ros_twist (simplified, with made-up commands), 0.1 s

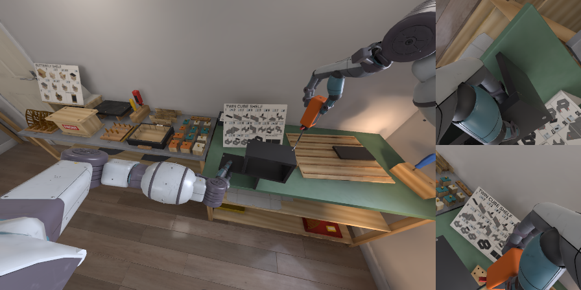R 632 -236 498, 2 1 -100, 94 34 2, 34, tips 5 28 151, 30 78 154, 7 87 155. L 605 34 123, 96 -27 0, 0 0 100, 10, tips 20 -38 154, 30 -67 154, 6 -68 154. Base. Camera 129 14 756, 70 12 -71, 17 -99 0

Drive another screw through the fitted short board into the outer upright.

right_twist: {linear: {x: 0.006, y: -0.003, z: -0.007}, angular: {x: 0.00, y: 0.00, z: 0.00}}
right_gripper: {position: 0.019}
right_thumb: {thumb_x: 0.000, thumb_y: 0.000, thumb_z: 0.000}
right_index: {index_x: 0.000, index_y: 0.000, index_z: 0.000}
right_middle: {middle_x: 0.000, middle_y: 0.000, middle_z: 0.000}
left_twist: {linear: {x: 0.000, y: 0.000, z: 0.000}, angular: {x: 0.00, y: 0.00, z: 0.00}}
left_gripper: {position: 0.000}
left_thumb: {thumb_x: 0.000, thumb_y: 0.000, thumb_z: 0.000}
left_index: {index_x: 0.000, index_y: 0.000, index_z: 0.000}
left_middle: {middle_x: 0.000, middle_y: 0.000, middle_z: 0.000}
cmd_vel: {linear: {x: 0.000, y: 0.000}, angular: {z: 0.00}}
